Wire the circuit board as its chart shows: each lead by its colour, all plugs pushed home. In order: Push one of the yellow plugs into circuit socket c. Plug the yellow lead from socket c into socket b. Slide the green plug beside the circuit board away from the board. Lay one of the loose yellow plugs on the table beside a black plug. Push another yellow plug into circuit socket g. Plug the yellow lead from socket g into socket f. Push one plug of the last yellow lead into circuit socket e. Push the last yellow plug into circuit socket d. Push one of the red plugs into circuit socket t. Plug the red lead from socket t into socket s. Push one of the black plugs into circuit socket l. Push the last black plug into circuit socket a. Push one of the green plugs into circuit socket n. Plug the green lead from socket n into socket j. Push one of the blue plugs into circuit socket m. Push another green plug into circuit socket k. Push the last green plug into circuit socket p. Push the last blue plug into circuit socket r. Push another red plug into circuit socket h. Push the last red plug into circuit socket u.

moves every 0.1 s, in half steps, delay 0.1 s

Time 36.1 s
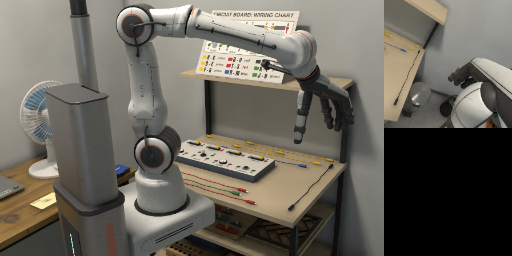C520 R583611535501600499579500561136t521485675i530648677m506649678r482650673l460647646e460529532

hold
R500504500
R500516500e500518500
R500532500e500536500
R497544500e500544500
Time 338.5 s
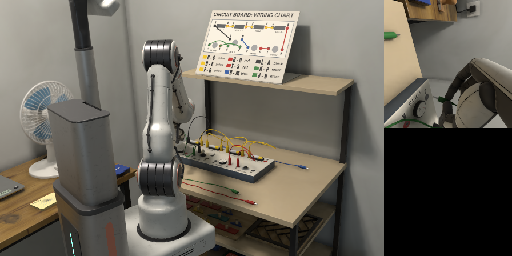C520 R471674694533571562411500546000t524552655i527577656m510564589r486561580l469560572e471557563

hold
hold
Rt502507497i501494497r499500499
Rt501504498i500496498
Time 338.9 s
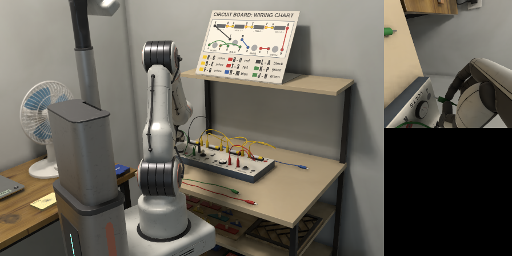C520 R471674694533571562412500547000t524552655i527577656m510564589r486561580l469560572e471557564

R503502497
R504510493r500500501l500500501
R504514493t501505498m500499501
R503512500
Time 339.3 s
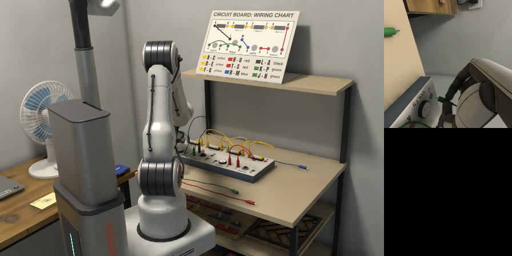C520 R471676693533571563412500547000t524551655i526578657m510564590r485561580l468560573e471558565

R501506508
R498506511
R498506506
R500498494
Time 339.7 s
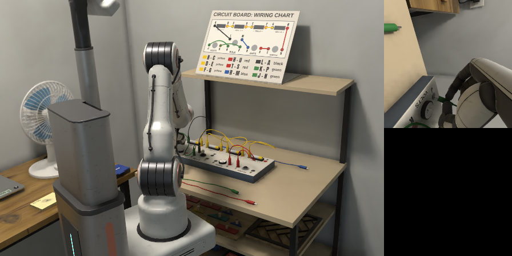C520 R471678695533571562412500547000t524552654i526578657m510563590r486561580l468560573e471559568

R499492486
R497492485
R496496486l501499500
R495498485
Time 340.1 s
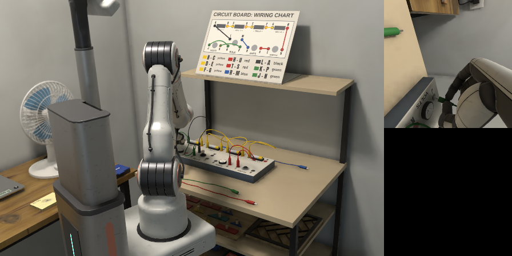C520 R471677693533570563412500547000t524552655i526578657m510563590r486561580l468559573e471558565

R495500485
R495504485t501506497i501494497r500500499l501500500
R498504487t501507497i501493497m500501499
R499504492t501508497i501492496r500501499
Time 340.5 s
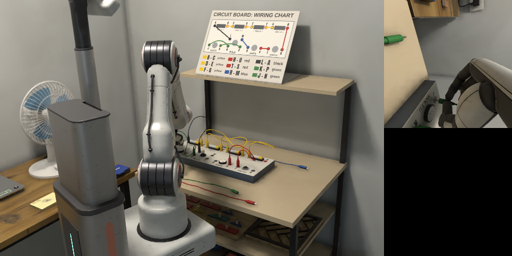C520 R469677690533570563412500547000t524552655i526578657m510564590r486561580l469559573e470557563

R500504497t501509496i502491495l500501499
R501504498i502490495
hold
hold
